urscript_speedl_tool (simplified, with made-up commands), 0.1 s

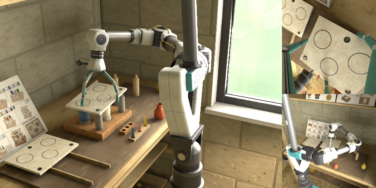R -232 739 1572, -12 98 -17, 47 20 86, 175, tips 0 -89 196, 99 45 189, -100 45 188. Base. Camera 887, -1 41 91, 100 2 0

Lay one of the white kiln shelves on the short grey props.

speedl(in_tool([0.000, 0.004, 0.017, 0.16, 0.02, 0.02]), a=5)
rq_move(0)
set_thumb([0.000, 0.000, 0.000])
set_index([0.000, 0.000, 0.000])
set_middle([0.000, 0.000, 0.000])
set_base([0.000, 0.000, 0.00])
